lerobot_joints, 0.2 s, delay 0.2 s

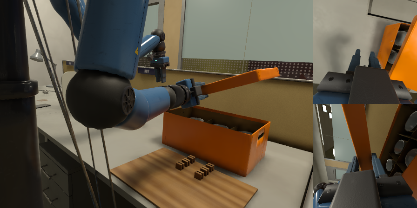R joints -22 -27 114 79 23 -10, 475 -148 284, 100 -1 3, 3 -37 -93, 37. L joints -4 28 95 0 -113 4, 607 178 287, 18 -1 -98, -1 -100 1, 26. Torso joints 756. Base. Camera -203 -524 387, 73 65 -21, 68 -74 5
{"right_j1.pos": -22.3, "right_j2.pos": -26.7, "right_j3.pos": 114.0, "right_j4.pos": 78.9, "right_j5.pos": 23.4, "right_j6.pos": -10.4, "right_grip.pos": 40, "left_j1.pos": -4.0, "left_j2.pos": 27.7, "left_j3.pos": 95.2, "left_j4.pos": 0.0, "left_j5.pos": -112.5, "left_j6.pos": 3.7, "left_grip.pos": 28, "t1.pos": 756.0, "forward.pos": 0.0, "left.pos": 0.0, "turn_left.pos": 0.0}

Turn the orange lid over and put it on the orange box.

{"right_j1.pos": -21.9, "right_j2.pos": -26.0, "right_j3.pos": 111.8, "right_j4.pos": 94.8, "right_j5.pos": 22.4, "right_j6.pos": -7.0, "right_grip.pos": 30, "left_j1.pos": -4.0, "left_j2.pos": 27.6, "left_j3.pos": 95.3, "left_j4.pos": 0.1, "left_j5.pos": -112.5, "left_j6.pos": 3.7, "left_grip.pos": 28, "t1.pos": 756.0, "forward.pos": -0.1, "left.pos": 0.0, "turn_left.pos": 0.0}
